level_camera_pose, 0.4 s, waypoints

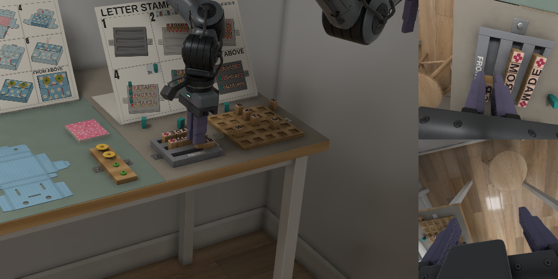R 494 477 1453, 0 100 0, 51 0 -86, 94. L 6 740 1430, -1 100 0, -50 0 86, 15. Base. Camera 794, 2 46 89, 100 -5 0
R624619613500600500551500414094 L501685608499600500450500586015 B500500500

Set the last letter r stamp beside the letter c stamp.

L502689608500600500450500586008
